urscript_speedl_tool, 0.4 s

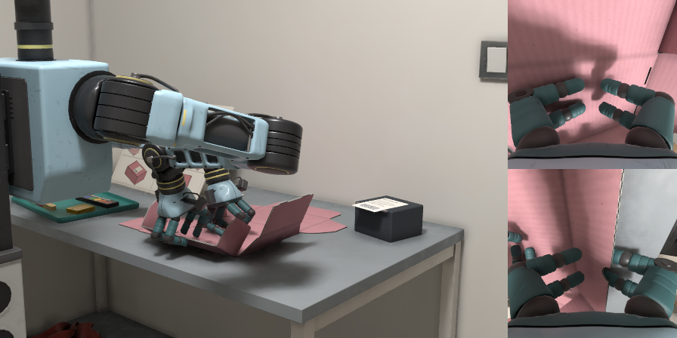R -149 465 1457, 17 96 21, -61 27 -74, 23, tips 19 -19 109, 19 19 109, -19 19 109, -19 -19 108. L -47 484 1564, 26 94 -21, 72 -34 -60, 17, tips 19 17 109, 19 -17 109, -19 -17 109, -19 17 109. Base. Camera 485, 0 20 98, 100 0 0

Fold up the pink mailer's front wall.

speedl(in_tool([-0.001, -0.053, -0.027, -0.36, 0.01, 0.00]), a=5) # right
rq_move(250) # right
set_thumb([0.000, 0.018, -0.013]) # right
set_index([0.000, -0.026, -0.019]) # right
set_middle([0.000, -0.027, -0.019]) # right
set_ring([0.000, 0.026, -0.018]) # right
speedl(in_tool([0.000, 0.000, 0.000, 0.00, 0.00, 0.00]), a=5) # left
rq_move(196) # left
set_thumb([0.000, 0.000, 0.000]) # left
set_index([0.000, 0.000, 0.000]) # left
set_middle([0.000, 0.000, 0.000]) # left
set_ring([0.000, 0.000, 0.000]) # left
set_base([0.000, 0.000, 0.000])
